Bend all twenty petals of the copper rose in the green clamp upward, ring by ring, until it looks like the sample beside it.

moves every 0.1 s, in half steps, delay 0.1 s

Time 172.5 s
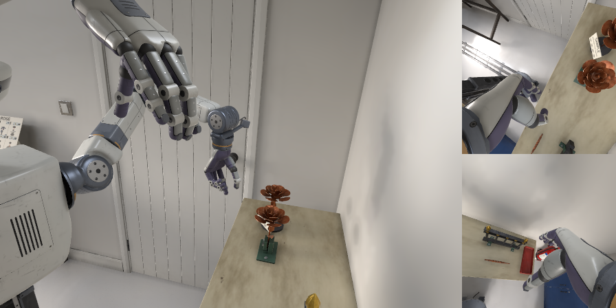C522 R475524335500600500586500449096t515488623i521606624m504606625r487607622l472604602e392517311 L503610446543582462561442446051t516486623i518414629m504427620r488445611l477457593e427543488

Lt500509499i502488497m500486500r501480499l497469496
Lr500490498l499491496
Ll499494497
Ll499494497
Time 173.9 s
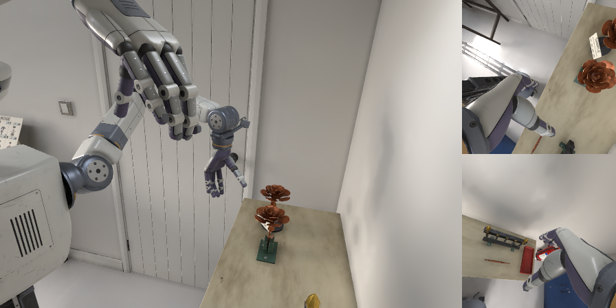C522 R475524335500600500586500449096t515488623i521606624m504606625r487607622l472604602e392517311 L502610446543582462561442446096t516512623i521395625m504394626r488393621l472396602e427543488

done
